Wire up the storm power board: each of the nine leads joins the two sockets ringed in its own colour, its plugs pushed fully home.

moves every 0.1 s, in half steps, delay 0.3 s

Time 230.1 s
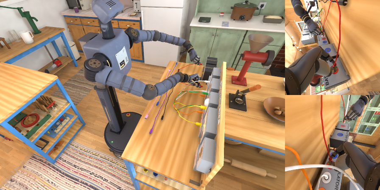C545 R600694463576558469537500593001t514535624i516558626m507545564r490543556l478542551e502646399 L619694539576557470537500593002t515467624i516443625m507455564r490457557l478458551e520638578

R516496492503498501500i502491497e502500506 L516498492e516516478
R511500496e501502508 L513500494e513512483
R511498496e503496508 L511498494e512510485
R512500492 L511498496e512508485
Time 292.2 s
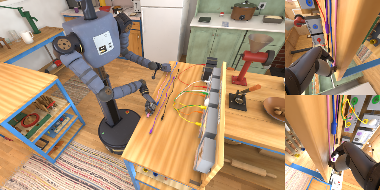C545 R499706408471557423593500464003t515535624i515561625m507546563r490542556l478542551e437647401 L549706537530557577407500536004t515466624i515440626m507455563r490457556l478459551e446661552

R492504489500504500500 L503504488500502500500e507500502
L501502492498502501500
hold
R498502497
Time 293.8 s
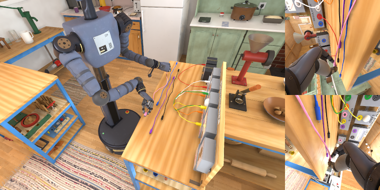C545 R494693400476557422595499470004t515534624i516561626m507546563r490543556l478542551e432642387 L545692518544558568416499555005t516467624i515440626m507455563r490457556l478459551e446660554

R472460449500474503500m500500501 L468464407500534500500t501489497i502511497
R472460449501476502500 L468464407498534501500t501491497i502509497
R473462448500476500500 L469464406498536501500t501489497i502511497
R473462448500474500500 L469464406500536500500t501488497i502513496
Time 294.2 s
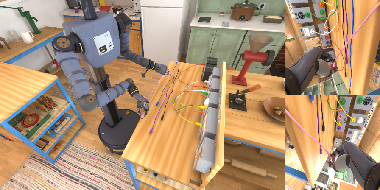C545 R489685389491557418599499489004t515534624i515562626m507545563r490543556l478542551e422632370 L539684497561558554434499575005t516467624i515440626m507455563r490457556l478459551e448660554

R474462449500474500500e422436453 L469464406500536500500t501486496i502515495
R473462450500476500500e421434462 L470464407498536501500t501484495i502517494
R474464452500476500500 L472464409498534501500t501483494i502518493
R476466455500478500500 L472466413498532501500t501482494i503519493
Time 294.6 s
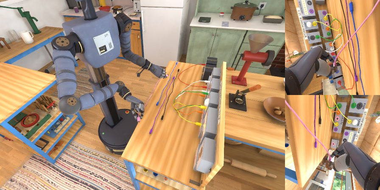C545 R484676378507557418600500508004t515534624i515562626m507545564r490543556l478542551e407621358 L532676476573558537456499590005t516467624i516440626m507455563r490457556l478459551e454663550

R479468458500480500500 L474470422498530501500t502485495i503516494
R481474464500482500500 L478474434497526500500t501487496i502514495
R484478472500486500500 L483480448500520500500t501488496i502513496
R491488484500492500500 L493490470500512500500t500491497i501509497
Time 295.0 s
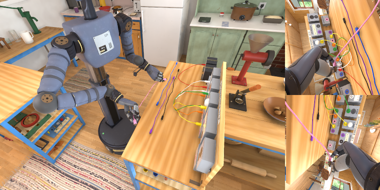C545 R479668368521557420597500526004t515534624i515562626m507545564r490543556l478542551e389608351 L526669455579558517480499598004t515467624i515440626m507455563r490457556l478459551e462666541

L498496491
hold
Lt501491498r500500501
hold
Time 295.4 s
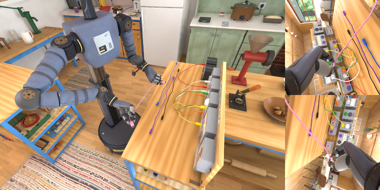C545 R476664362530557423593500536004t515534624i515562626m507545564r490543556l478542551e378601351 L523664443581558505494499600005t515467624i515440626m507455563r490457556l478459551e468668535

L500500500
B503500502
B514500509
B529500519
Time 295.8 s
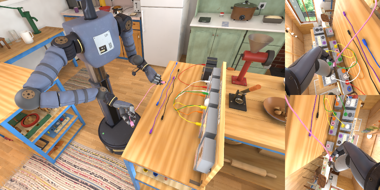C545 R476664362530557423593500536004t515534624i515562626m507545564r490543556l478542551e378601351 L523664443581558504495500600005t515467624i515440626m507455563r490457556l478459551e468667535

B542501527
R514506492 B547501530
B543501527
L499500503 B530501519
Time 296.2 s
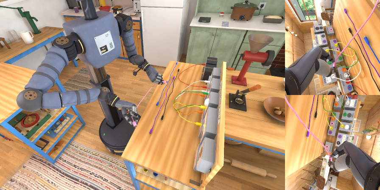C545 R482663361532556424592499538004t515534624i515562626m507545564r490543556l478542551e386601346 L527663443582558506492500600005t515467625i515440626m507455563r490457557l478459551e471667532

R488494507 B513500509
L485492509
hold
hold
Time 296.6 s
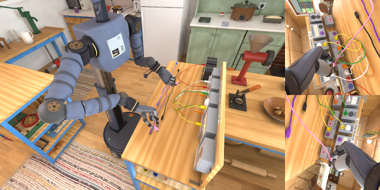C545 R509665354537557427589500545004t515534624i515562626m507545564r490543556l478542551e411601334 L547665440580559513484499599005t515467625i515440626m507455563r490457557l478459551e481667526

hold
hold
hold
hold
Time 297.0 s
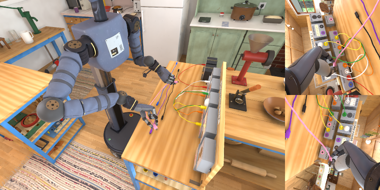C545 R506663356538556426589500545004t515534624i515562626m507545564r490543556l478542551e411601334 L544664442581558513484500599005t515467625i515440626m507455563r490457557l478459551e481667526

hold
R498498501
R503502498
R503510498e500508500 L502510499e500508500
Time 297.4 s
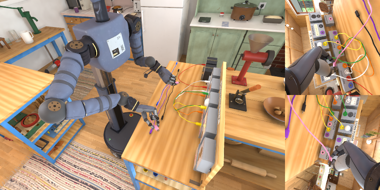C545 R508664355538557427589500546004t515534624i515562626m507545564r490543556l478542551e411601333 L546664441580558513484500599005t515467625i515440626m507455563r490457557l478459551e481667526

R500524500e500524500 L500524500e500524500
R497538502e500538500 L498538501e500538500
R498546501e500544500 L500544500e498542501
R500546500e501544502 L500546500e499540503
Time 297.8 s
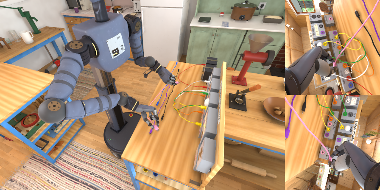C545 R508665355538557427589500546004t515534624i515562626m507545564r490543556l478542551e411602333 L546665441580558513484500599005t515467625i515440626m507455563r490457557l478459551e481668526

R502538499e500540500 L500538500e500540500
R501522502e499528498 L500524500e502534496
L500506500
hold
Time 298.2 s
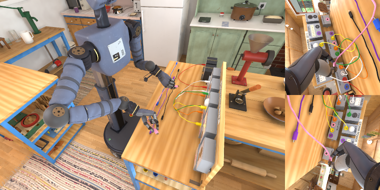C545 R508674355538557427589500546004t515534624i515562626m507545564r490543556l478542551e411611334 L546674441580558513484500599005t515467625i515440626m507455563r490457557l478459551e481676527

hold
R500502500
hold
R502500499500498500500 L501500497
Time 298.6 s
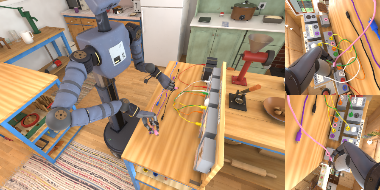C545 R508677355538557427589500546004t515534624i515562626m507545564r490543556l478542551e411614333 L546677441580558513484500599005t515467625i515440626m507455563r490457557l478459551e482681526

R511490487500486500500 L501492478500508500500
R521480473500472500500 L506482455500518500500
R528474465500464500500t500509497i502490497 L508474432500528500500t500490497
R530474464501462502500t500510497i502488497 L509470418500532500500
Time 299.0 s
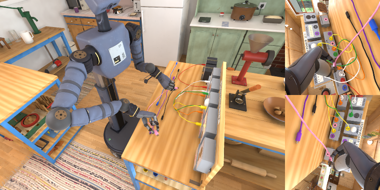C545 R508677355538557427589500546004t515534624i515562626m507545564r490543556l478542551e411614333 L546677441580558513484500599005t515467625i515440626m507455563r490457557l478459551e481681526

R531474465501462502500t500512496i502487496m500500499 L511466412500534500500t500489497
R532474467502462499500t501514496i502485495 L511468412500536500500t501488496i502512496
R533478466502462499500t502515495i503484494 L513474413500536500500t501486496i502514496r500500499
R535486465501464502500t502514496i502486495 L518484413498534501500t502485495i503515495
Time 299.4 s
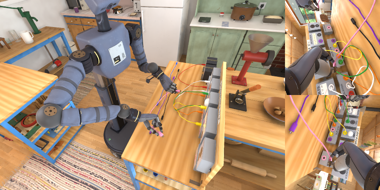C545 R514672349554557438575501566004t515534624i516562626m507545564r490543556l478542551e405608333 L547672427582558499502500600005t515467624i515440626m507455563r490457557l478459551e493680518

R542504461501464502500t501509497i501491497 L526516422498528501500t502483494i503517494
R546526461500464500500t502508498i501492498 L532550437498522501500t502482493i503519493
R544558469500474500500 L534576459498514501500t502482494
R541582478500488500500m499500501 L532588479
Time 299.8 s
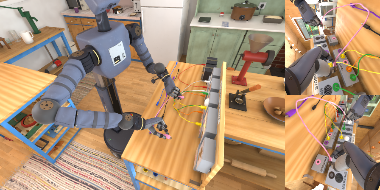C545 R521667342569557455555500584003t514534624i516561626m507545563r490543556l478542551e407601332 L550666407579558478527499596004t514467624i516440626m507455563r490457556l478459551e509676507

R537588485500496500500 L534586487
R540580485t501510497i501490497 L538574486499500498500
R545562482t501512496i501488496 L545552485t502484495i503517494
R549542480t501508498i501491498m500500499 L546534484t502486495i503515495
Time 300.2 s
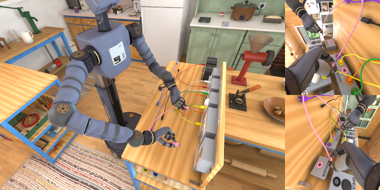C545 R532679336576557469538500593004t515534624i516561626m507545563r490543556l478542551e420608333 L557680396576558470537500593004t514466624i515440626m507455563r490457556l478459551e513674506

R545522482 L542518484t501487496i502513496
R536510486 L532512488t501491497i501509497
R519504493i501491497m500500501 L516504493t501493498i501511497
hold
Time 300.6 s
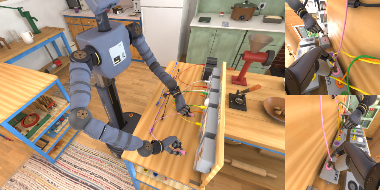C545 R541692332576557469537500593003t515534624i515562626m506545563r490543556l478542551e432620337 L566692393576557470537500593004t514466624i516440626m507455563r490457556l478459551e516673504

hold
hold
hold
R509498495504500502500t501510497 L511500498495502508500t502490497i502511496
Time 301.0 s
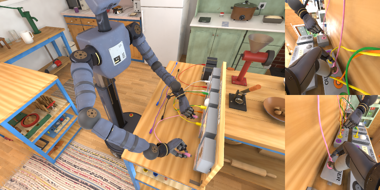C545 R546694330576557469537500593004t515534624i515561626m506545563r490543556l478542551e438622339 L571694391576557469537500593005t514467624i516440626m507455563r490457556l478459551e518671502

R517494490508500505500i501490497 L519498496492502514500t502489497i502512496
R520496490507500503500t501511497m500500499 L521496497493502511500t501488497i502513496
R516500493 L519498496t501489497i502512496
R513500495 L513498495
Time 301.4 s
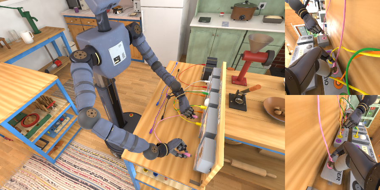C545 R546694329576558470537500593004t515534624i515561626m506545563r490543556l478542551e439622339 L571694391575558468538502593005t515468624i516441626m507455563r490457556l478459551e519670502

R511498496 L510498494e503496489
R511500496 L511500496
R511500496t501511496i502489496 L512500497
Rt501513496i502487496 L512502500
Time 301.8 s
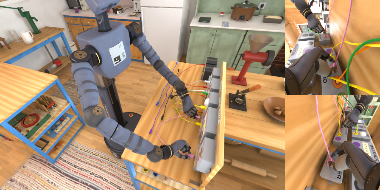C545 R550693328575560471537497593004t515534624i515561626m506545563r490543556l478542551e444622341 L575694390572561466538507592005t515468624i516441626m507455563r490457556l478459551e523668502

R509500495t501515495i503484495 Lt501486496i502514495
Rt501517494i503482494 Lt501484495i502516494
R507502496t501519493i503480492 Lt502482494i503518493
Rt501522491i503476490 Lt502478492i503521491
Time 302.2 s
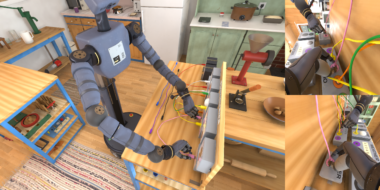C545 R551693327575560472537497593003t516535624i516561626m506545563r490543556l478542551e446623342 L576693389571561466539507592005t515468624i516441626m507455563r490457556l478459551e524667500

R510502497t502528487i505470486 L508502498t504470487i505530485
R511502496t502529487i505470486 L509500495t504468486i506531484
R513504495 L511500496i506531484
R515504494 L512502497
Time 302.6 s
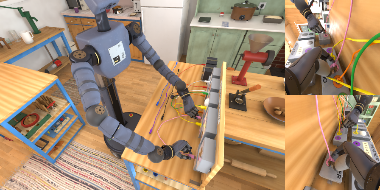C545 R551693327575560472537497593002t516535624i516561626m506545563r490543556l478542551e446623342 L576694389571561466539507592005t515468624i517442626m507455563r490457556l478459551e524667500

hold
hold
L514504496
R513504490 L516504495
